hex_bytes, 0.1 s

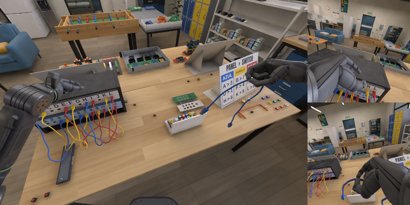R 281 228 294, -77 64 -1, -1 0 100, 0, tips 15 30 90, 16 43 92, 6 37 56, -8 35 50, -18 34 45. L -319 341 400, 51 62 60, 76 0 -65, 12, tips 13 -22 104, 13 -57 105, 6 -37 62, -8 -34 55, -18 -33 50. Base. Head 0 48. Camera 690, 0 75 67, 100 0 0

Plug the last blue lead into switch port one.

800800800800800800FF3800800800800800800800800800800800800800800800800800800800800800DA680080080080080080080080080080080080080080080075E92481B800800
